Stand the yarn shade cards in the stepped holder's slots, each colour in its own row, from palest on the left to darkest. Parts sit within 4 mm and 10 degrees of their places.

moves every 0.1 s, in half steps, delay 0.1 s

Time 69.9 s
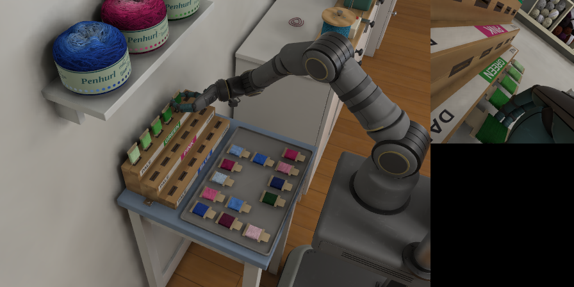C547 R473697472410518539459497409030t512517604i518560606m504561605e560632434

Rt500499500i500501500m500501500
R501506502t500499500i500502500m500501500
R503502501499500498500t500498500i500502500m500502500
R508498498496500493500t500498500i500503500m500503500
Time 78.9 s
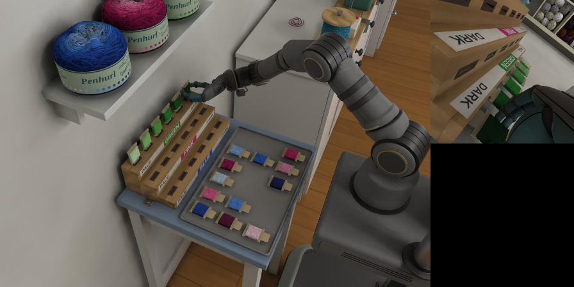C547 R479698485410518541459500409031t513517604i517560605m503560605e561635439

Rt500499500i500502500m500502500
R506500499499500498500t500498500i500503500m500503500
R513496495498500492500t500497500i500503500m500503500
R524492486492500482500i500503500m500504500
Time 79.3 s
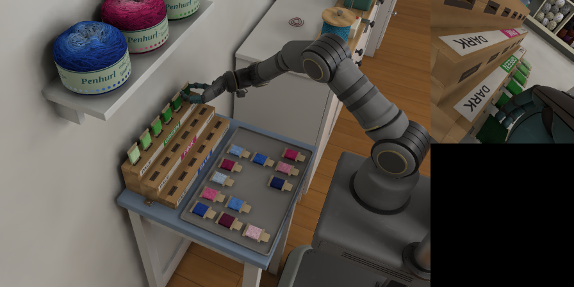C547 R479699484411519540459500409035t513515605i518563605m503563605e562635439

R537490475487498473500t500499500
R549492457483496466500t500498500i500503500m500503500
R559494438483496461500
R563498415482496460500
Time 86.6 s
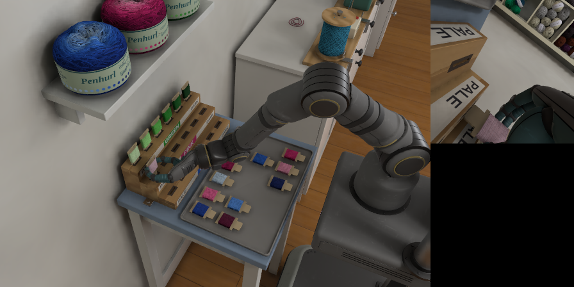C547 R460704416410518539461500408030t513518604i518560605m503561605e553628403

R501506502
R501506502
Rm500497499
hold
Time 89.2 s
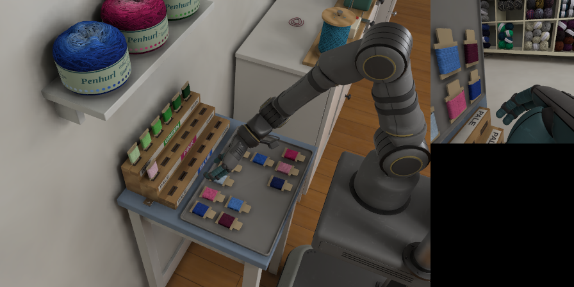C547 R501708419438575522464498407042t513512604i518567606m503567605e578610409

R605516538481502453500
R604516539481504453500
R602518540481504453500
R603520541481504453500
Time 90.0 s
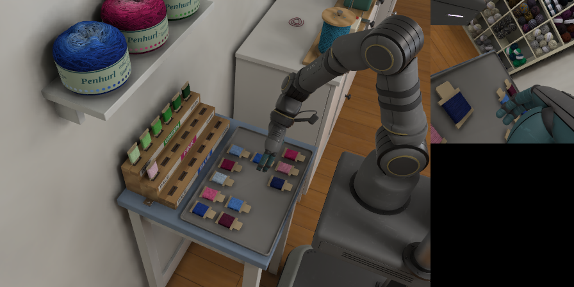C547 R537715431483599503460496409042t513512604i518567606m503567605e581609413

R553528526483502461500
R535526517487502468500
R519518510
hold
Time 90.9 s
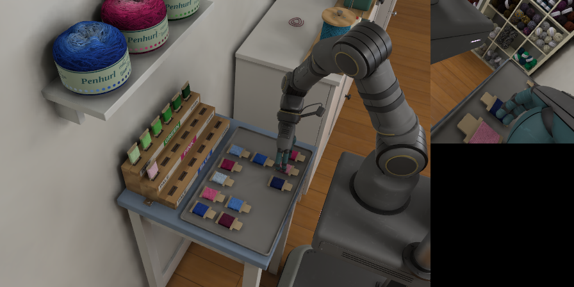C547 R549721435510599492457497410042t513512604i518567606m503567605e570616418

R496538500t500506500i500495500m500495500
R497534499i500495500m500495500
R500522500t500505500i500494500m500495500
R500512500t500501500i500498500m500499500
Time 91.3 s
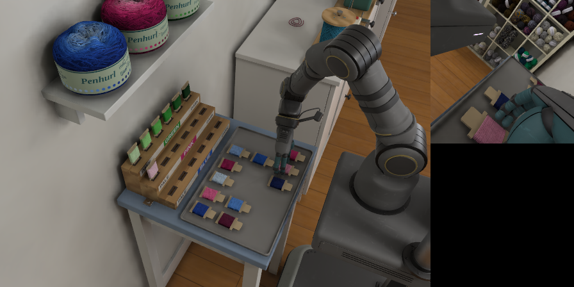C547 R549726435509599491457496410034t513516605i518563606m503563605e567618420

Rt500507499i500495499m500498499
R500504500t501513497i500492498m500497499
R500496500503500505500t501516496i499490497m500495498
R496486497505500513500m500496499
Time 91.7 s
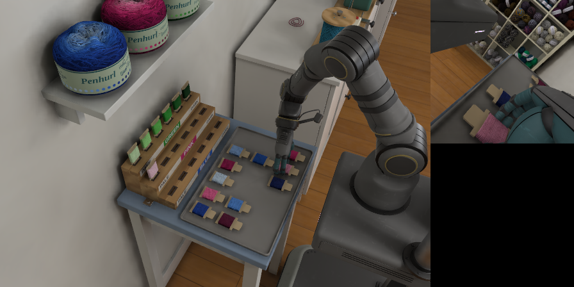C547 R549727435509599492457497410030t513518604i518560605m503561605e566619420

R486468496511500524500t501516497i499489498m500494499
R473450492516502532500i500489498
R453440489520502539500
R432436485519502542500
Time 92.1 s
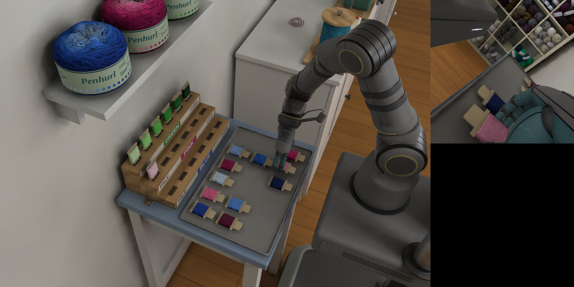C547 R544720434492600500457497410029t513518605i518560605m503561605e576612416

R413438484520504544500t501513497i500491498m500496499
R399440483520504544500t501512497i500492498
R392446482522504543500t501510498i500493499m500497499
R389450481522504543500i500494499
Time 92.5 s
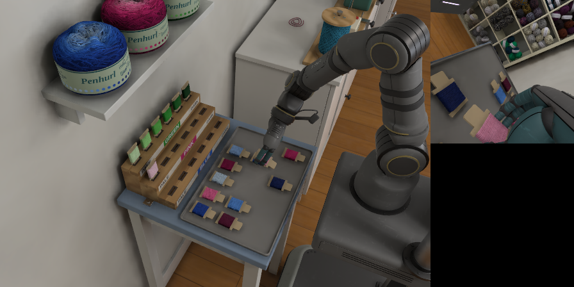C547 R530711432471595511456497410030t513518604i518560605m503561605e584608412

R389456481522502543500t500510498
R389460481522502543500
R387464482522502543500
R386468483522500543500
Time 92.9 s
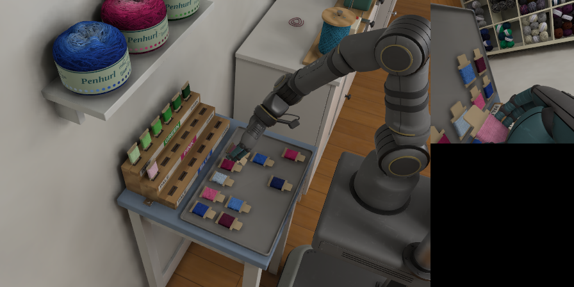C547 R509703429447581524456497410030t512518604i518560605m503561605e586607409

R387474485522498543500
R386480488522498543500
R385488491522498543500
R385494495522496545500
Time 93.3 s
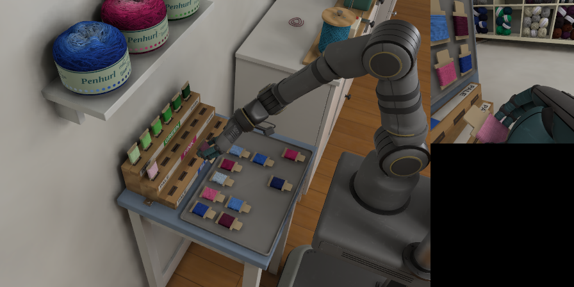C547 R492699427431566531457498410030t512518604i518560605m503561605e580609409

R392504498522496545500
R402512504522496545500
R420522508520498544500e416560496
R440526511520498544500
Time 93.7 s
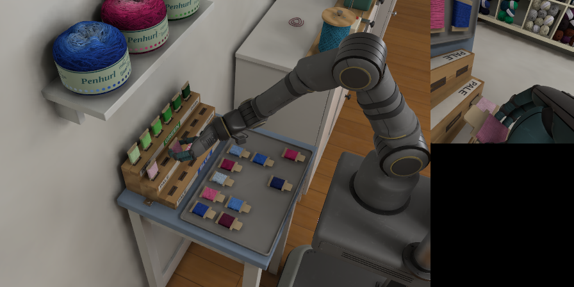C547 R472699427416540537460499409030t512518604i518560605m503561605e564618409

R461526512519498538500
R478522510515500531500
hold
hold
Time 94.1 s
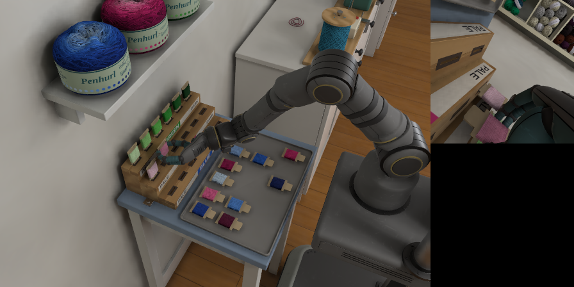C547 R466702428410521539460499408030t512518604i518560605m503561605e557625409

R501502502502500503500
hold
hold
hold
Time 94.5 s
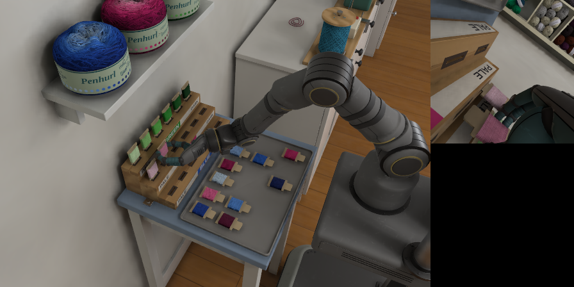C547 R466702429410519539460499408030t512518604i518560605m503561605e555626409

R501502502
R501506502499502503500
R501508502
R501508502t502510498m501497499
R501506502
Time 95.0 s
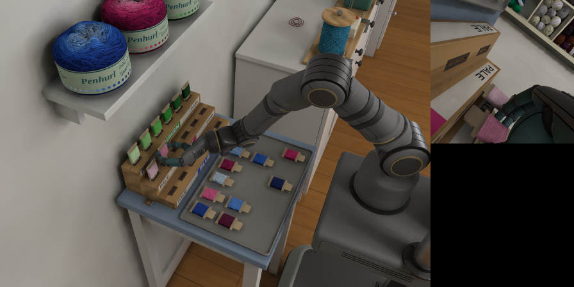C547 R466703429410518540460499409030t512518604i518560605m503561605e555627409

R501506502
R501506502
R501508502t501511497i499492498
hold
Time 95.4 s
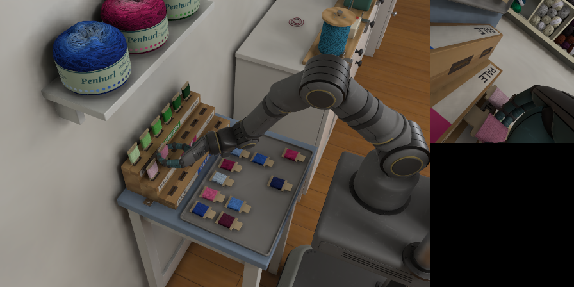C547 R467704429410518540459499409030t513518604i518560605m504561605e554628409

Rm500496499
Rt501514497i499491498
Rt501516497i500490498m500495499
hold
hold
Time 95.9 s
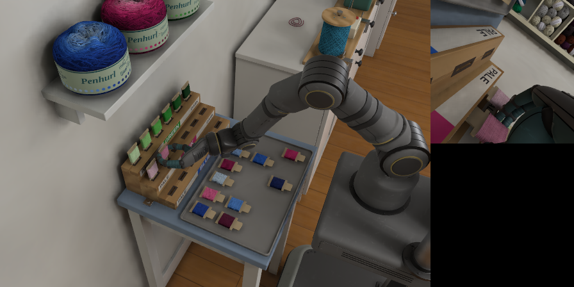C547 R467705429410518540459499409030t513518604i517560605m504561605e554628409

R501506502t501515497
R501512502t501511498i499493498m500497499
R500514500t500504500i500498500m500499500
R500510500t500499500i500501500m500501500
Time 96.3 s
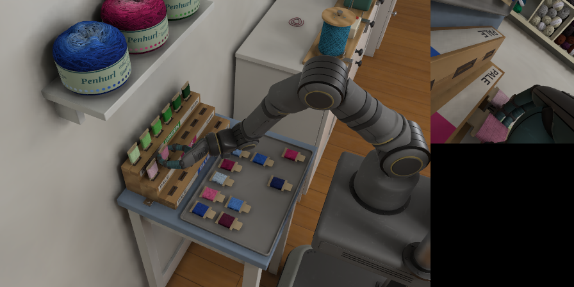C547 R467706429410518540459499409030t513518604i518560605m504561605e553629409

Rt500499500i500501500
Rt500499500i500502500m500502500
R506498499497500495500t500498500i500502500m500503500
R516494496493498488500t500497500i500503500m500504500
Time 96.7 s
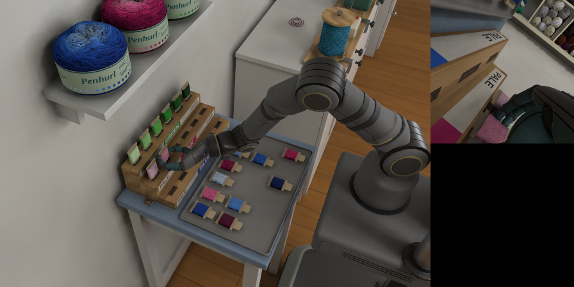C547 R467707429410518540459499409033t513516605i518562605m504562605e552630409

R526490490488498475500i500503500m500502500
R533490486485496465500
R535488485482496460500t500498500i500503500m500502500
R538490486481494458500t500498500i500502500
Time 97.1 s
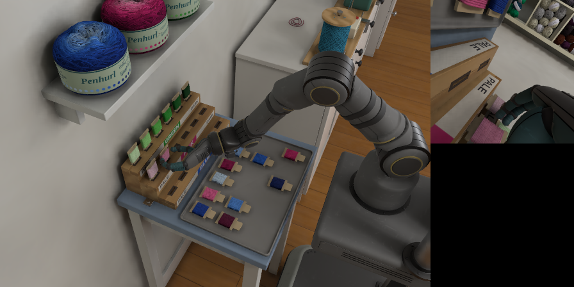C547 R470706427412530537460498408039t513513605i518565605m504565605e557625409

R538492486480494456500
R538494486482494455500
R535496485482494455500
R533498486482494455500
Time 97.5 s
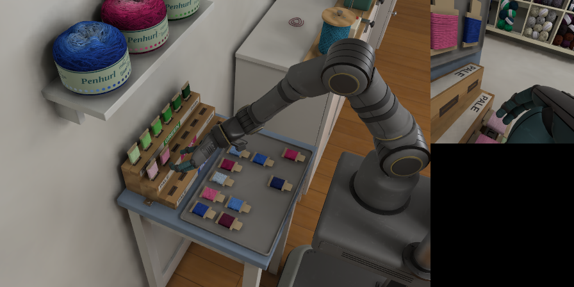C547 R477706423423557529463498407043t513512605i518567605m504567605e565617409

R532502484482496455500
R532506484482496455500
R531508483482498455500
R531510485484500454500
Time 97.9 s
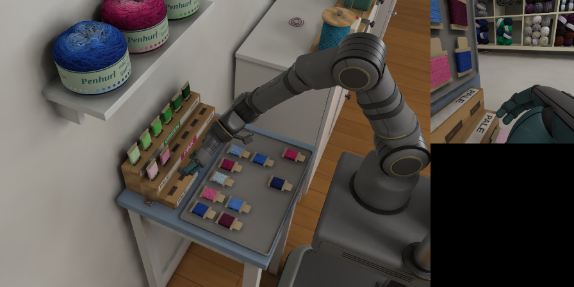C547 R483707420440577520466497406043t513512605i518567605m504567605e568616408

R528514484484500454500
R528516484482502455500
R525520484482504455500
R526522485481504453500
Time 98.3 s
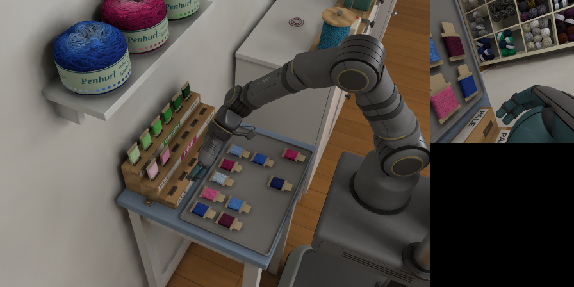C547 R488709417459590513465497406043t513512605i518567605m504567605e566616408

R524526485481504453500
R522528486482504455500
R518532488482504455500
R513534490481502458500
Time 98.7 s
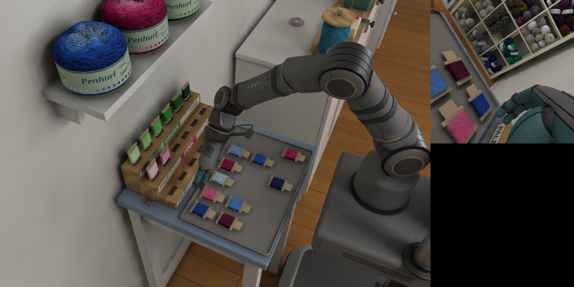C547 R494714414487599502462497408043t513512605i518567605m504567605e560622407

R510534494484502463500
R507532496486500471500
R503522498
R502512499495500491500
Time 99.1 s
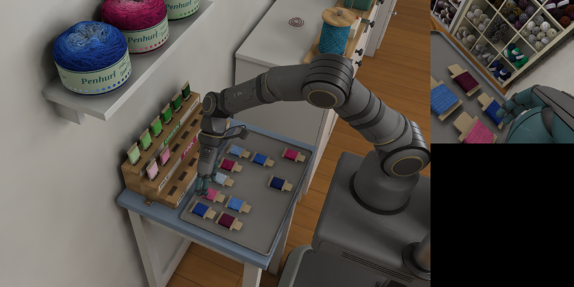C547 R496720412508599493460497408043t513512605i518567605m504567605e553629408

hold
hold
hold
R500514500
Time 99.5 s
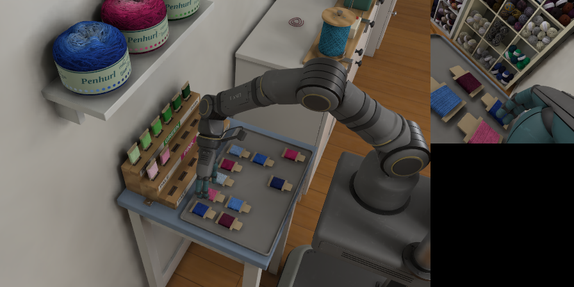C547 R496721412510599492460496408043t513512605i518567605m504567605e553630409

R498528501t500503500i500497500m500497500
R498536501t500506500i500495500m500495500
R500532500i500495500m500495500
R500522500501500502500t500505500i500495500m500495500
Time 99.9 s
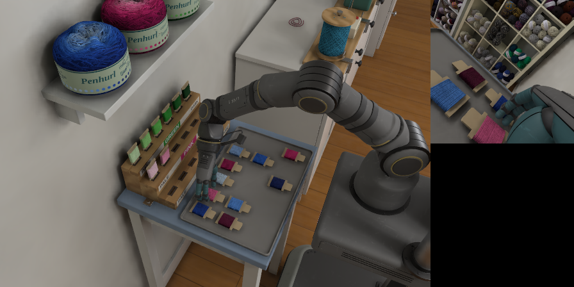C547 R496726412510599492460496408034t513516605i518563605m504563605e551632409

Rt500502500i500498500m500499500
Rt500508498i500495499m500498499
R500506500t501514497i499491498m500496499
R500498500503500505500t501516496i499490498m500495499
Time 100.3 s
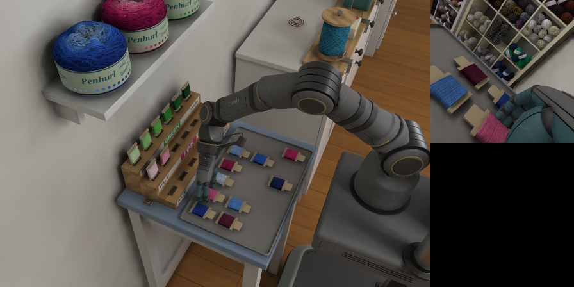C547 R496727412509599492460497408031t513517604i518561605m504562605e551632409

R501484502505500513500t501516496i499489498m500495499
R501462506509502525500m500495499
R499440514514502533500t501513497i500491498
R495432523518504540500t500510498i500493498m500496499
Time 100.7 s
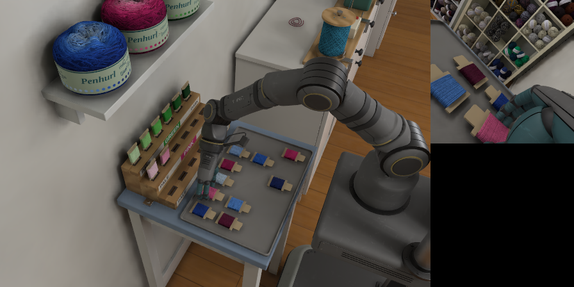C547 R495723413500600496460496408029t513519604i517561605m504561605e553629408

R491432530521504541500i500492498
R487438535522504543500i500493498m500497499
R486442537522504543500i500493499
R485448538522504543500
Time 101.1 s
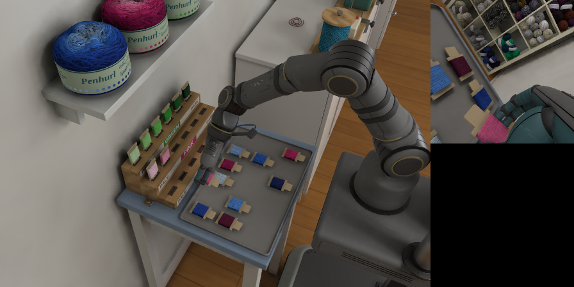C547 R492711419473596509459497409030t512518604i518560605m504561605e565617408

R483452539521504541500
R481458540521504541500
R478462539521502541500
R478468539522502543500
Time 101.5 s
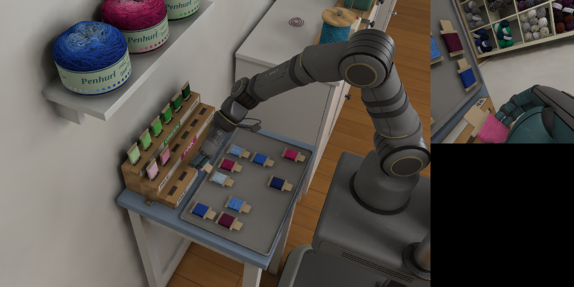C547 R489704425454587520457498410030t512518604i518561605m504561605e571614409

R477470540522500543500
R476478539522500543500t501510498
R471482539522498543500
R470490537522498543500
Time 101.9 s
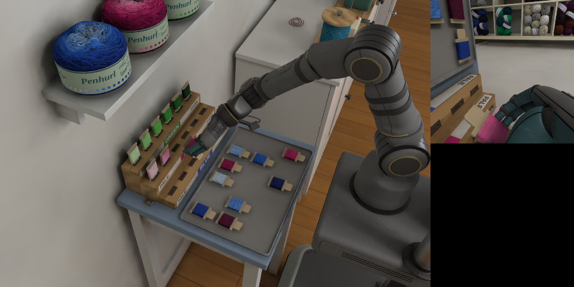C547 R484699432433568530458498409030t512518604i518561605m504561605e573613411

R468494538522498543500
R468502534522498543500e457528510
R466510533520498544500
R465518528520498544500
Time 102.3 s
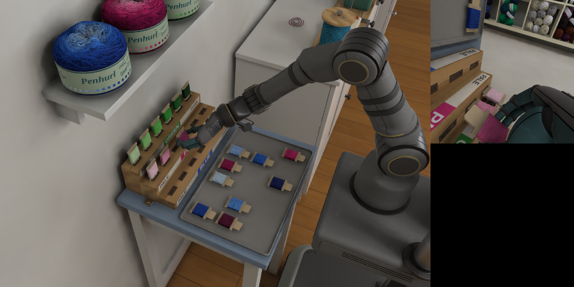C547 R479698437420548535459499409030t512518604i518561605m504561605e569615412

R468526525520498544500
R476526518519500538500t501511498m500496499
R484520513515500531500t501509498
R493512508
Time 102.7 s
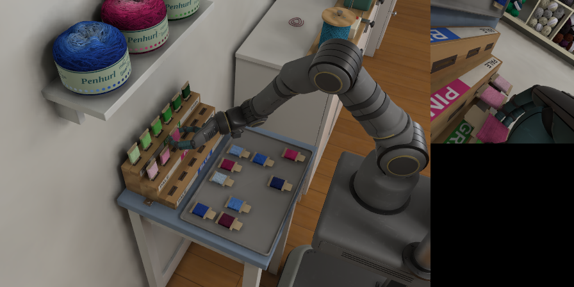C547 R473701441411524538460499408030t512518604i518561605m504561605e559623415

hold
Rm500497499
R500500500
hold
Rt501511498
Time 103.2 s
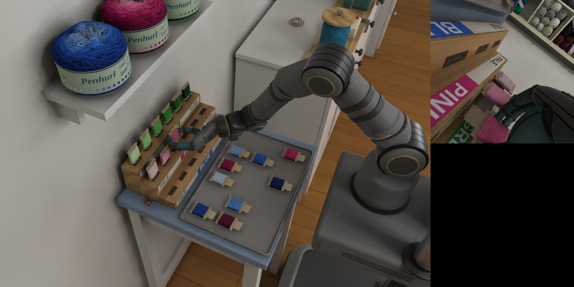C547 R473702442410518539460499408030t513518604i518560605m504561605e557626416

R500502500
R499506498
R497508499
R498508501
R500508500
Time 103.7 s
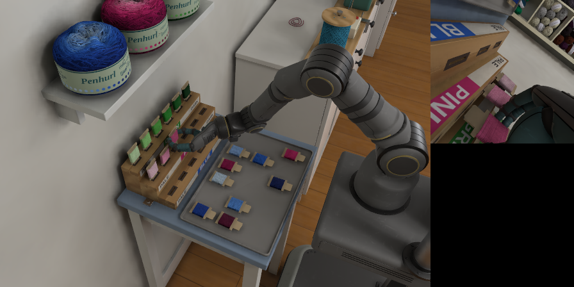C547 R472703441410518539460499408030t513518604i518560605m504561605e556627416

R501506502
R501506502
R501508502
hold
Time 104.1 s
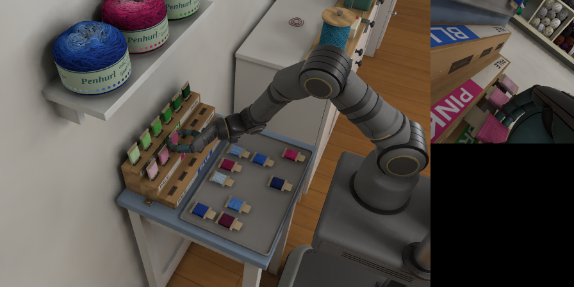C547 R472704441410518539460499408030t513518604i518560605m504561605e555628417

R500504500
hold
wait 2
R500506500
R501514502t501508499i500495499
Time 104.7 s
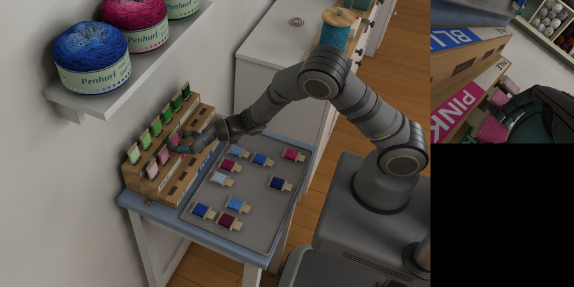C547 R472705441410518539460499408030t512518604i518560605m504561605e555628417

R501514502t500503500i500498500m500499500
R501510502t500499500i500501500m500501500
Rt500499500i500502500m500502500
Rt500498500i500502500m500502500
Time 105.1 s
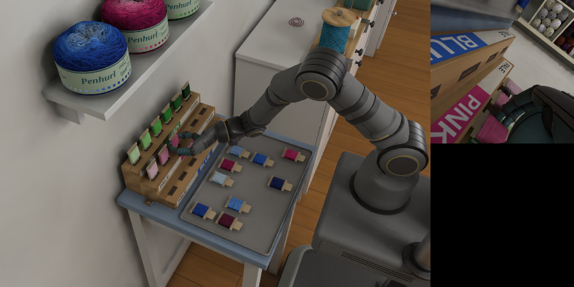C547 R472707441410518539460499408033t512516604i518561606m504562605e554630417

R508498498497500495500t500498500i500503500m500503500
R518494495495500487500t500497500
R535490490489500476500i500503500
R553488484483498466500m500502500
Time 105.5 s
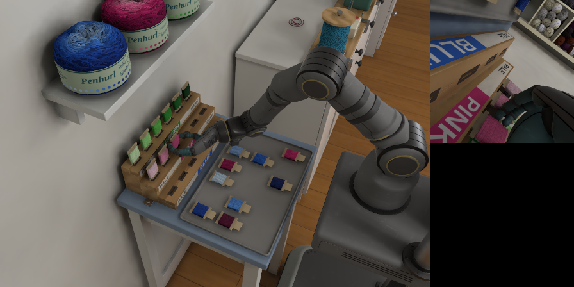C547 R474707441411523538460499408038t512514604i518564606m504565605e556627416

R573488487480496461500t501498500i500503500m500502500
R588490490481496458500
R598496499480496456500
R599500502480496456500t500499500
